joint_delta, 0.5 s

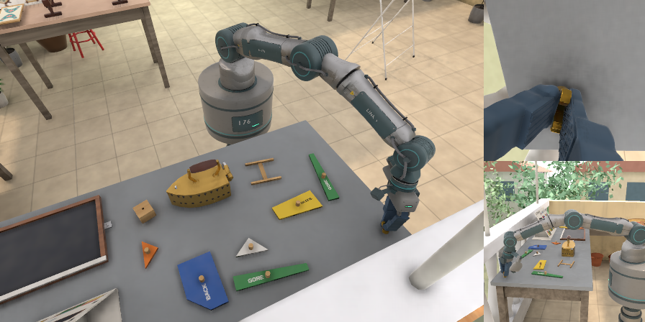R joints -19 71 42 -13 56 -43, 815 215 28, 25 -11 -96, -89 37 -28, 7. Torso joints 151. Base. Camera 1075 -297 793, -64 18 -75, 32 95 -4

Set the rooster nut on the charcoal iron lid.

R501462496506541488493
